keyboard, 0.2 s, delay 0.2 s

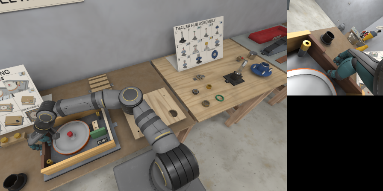R -443 631 221, 0 100 -1, -89 0 -46, 20, tips 13 23 104, 18 56 105, 4 56 105. Base. Camera 1484, 0 78 63, 100 0 0

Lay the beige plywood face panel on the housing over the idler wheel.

> d1 r23 i1 e1 l1 z12 thumb 0 -6 0 index 0 5 0 middle 0 5 0
